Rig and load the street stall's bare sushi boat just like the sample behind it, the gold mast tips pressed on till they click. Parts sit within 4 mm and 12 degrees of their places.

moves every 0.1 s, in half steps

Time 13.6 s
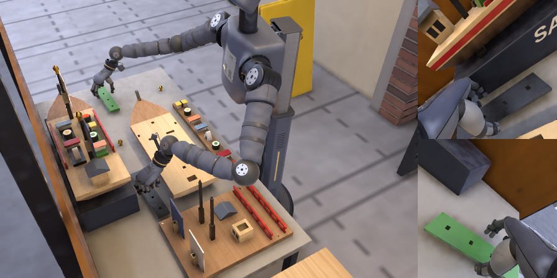C542 R363795667500600500414500448062t515508624i524586626m506585625r490540566l479539560e460739693 L438795504500600500585500553039t515491625i515416626m507457574r490459566l478461560e529742476

R500502500
R502510501
R500522503
R500524503
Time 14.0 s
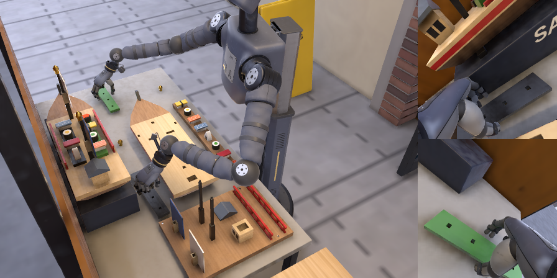C542 R363798667500600500414500448062t515508624i524586626m506585625r490540566l479539560e460740692 L438794504500600500585500552039t515491625i515416626m507457574r490459566l478461560e529742476

R499520502
R500512500
hold
hold
Rt500504500i500497500m500496500
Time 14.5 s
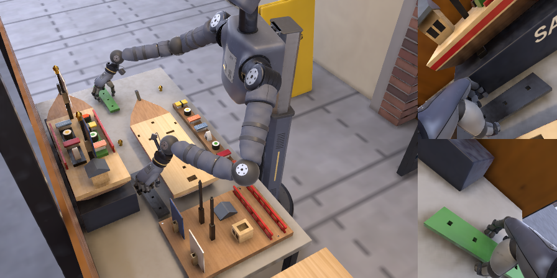C542 R363800667500600500414500449062t515508624i524586626m506585625r490540566l479539560e460741691 L438794504500600500585500552039t515491625i515416626m507457574r490459566l478461560e529742476

R500500500t500505500m500495500
Ri500497500m500495500
Rt500504500i500496500m500495500
Rt500504500i500496500m500495500
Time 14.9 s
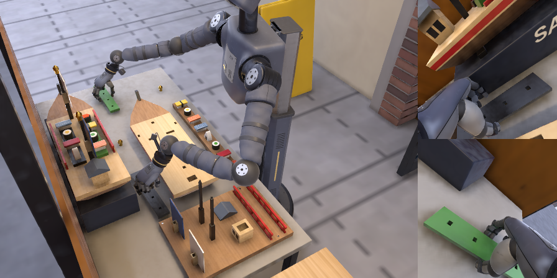C542 R363800667500600500414500449051t515514624i524581626m506579625r490540566l479539560e460741691 L438795504500600500585500553039t515491625i515416626m507457574r490459566l479461560e529742476

Rt500504500i500496500m500495500
Rt500499500i500495500m500498500
Ri500495500m501500500
Ri500494500
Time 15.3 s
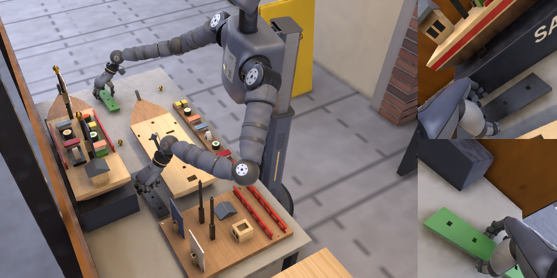C542 R363800667500600500414500448049t515513624i524576626m506577626r490540566l479539560e460741691 L438795504500600500585500553039t515491625i515416626m507457574r490459566l479461560e529742476

Rt500505499i500498499m500497499
Rt501516498i500494499m499492498r500500498l500501498
Rt502526496i499490498m499488497r500500497l501500497
R500496500t502527495i499487498m500488497
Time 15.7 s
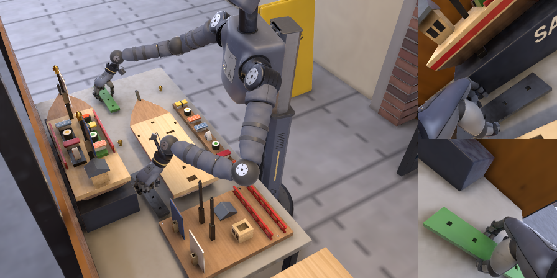C542 R363800667500600500414500448045t515516624i524575625m506576625r490540564l479539558e460741691 L438795504500600500585500552039t515491625i515416626m507457574r490459566l478461560e529742476

R501480498t502527494i499486497m500486496r500500497l501500497e499488512
R506462492i499485497r500500497
R518448471l500500498
R532444449i498486497r500500497l500500498
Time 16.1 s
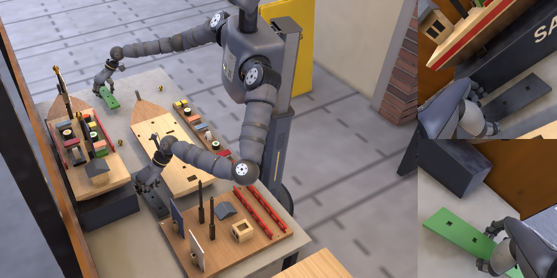C542 R364793664500600500414500448044t515516624i524575625m507575625r491540561l479539555e461739695 L438795504500600500585500552039t515491625i515416626m507457574r490459566l479461560e529742476

R541446431
R548456418r499501497l500501498
R551460415
R551460415
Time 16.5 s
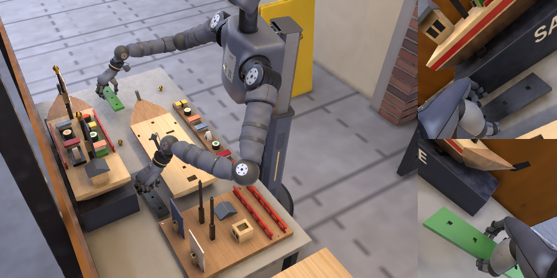C542 R374783648500600500414500449044t515516624i524575625m506575625r490541558l479540553e465739698 L438795504500600500585500553039t515491625i515416626m507457574r490459566l479461560e529742476

R549460417r500501499l500501498
R552462417
R555466416498502499500
R558468419r500501499l500501499
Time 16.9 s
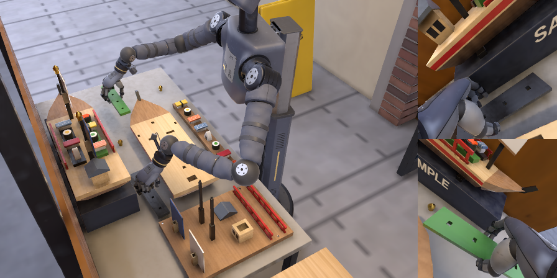C542 R387774627500600500414500450044t515516624i524575625m506575625r490542557l478541551e464741696 L438795504500600500585500553039t515491625i515416626m507457574r490459566l479461560e529742476

R563472419
R566476422
R570482423
R572486427
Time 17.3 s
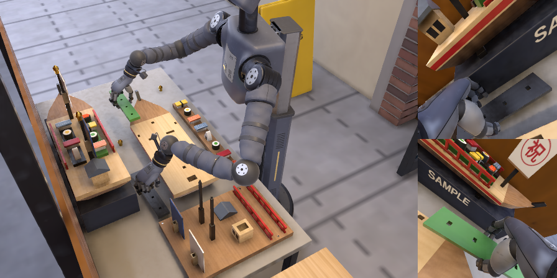C542 R400770612500600500414500450044t515516624i524575625m506575625r490542556l478542550e463745690 L438795504500600500585500553039t515491625i515416626m507457574r490459566l479461560e529742476

R576490428501500498500
R578494432
R582498434500502500500
R585502437e499524456
